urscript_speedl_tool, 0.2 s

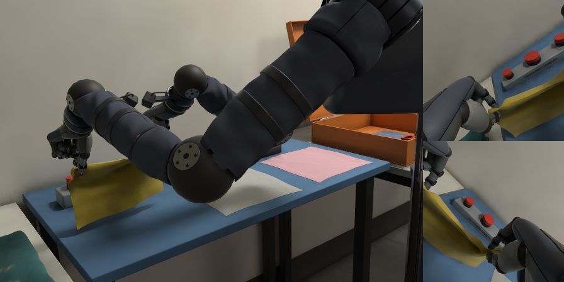R -159 289 1006, -11 98 14, -72 -18 67, 0, tips 14 39 123, 17 55 124, 6 45 63, -10 43 56, -22 42 51. L -311 292 895, -10 98 15, 63 18 -75, 0, tips 14 -39 123, 17 -53 124, 7 -45 63, -10 -43 56, -22 -41 51. Base. Camera 441, -1 26 96, 100 6 0

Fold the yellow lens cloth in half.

speedl(in_tool([-0.025, 0.134, 0.033, -0.26, -0.07, 0.00]), a=5) # right
rq_move(255) # right
set_thumb([0.000, 0.000, 0.000]) # right
set_index([0.000, 0.000, 0.000]) # right
set_middle([0.000, 0.000, 0.000]) # right
set_ring([0.000, 0.000, 0.000]) # right
set_little([0.000, 0.000, 0.000]) # right
speedl(in_tool([0.009, -0.135, 0.034, 0.23, 0.02, 0.00]), a=5) # left
rq_move(255) # left
set_thumb([0.000, 0.000, 0.000]) # left
set_index([0.000, 0.000, 0.000]) # left
set_middle([0.000, 0.000, 0.000]) # left
set_ring([0.000, 0.000, 0.000]) # left
set_little([0.000, 0.000, 0.000]) # left
set_base([0.000, 0.000, 0.00])
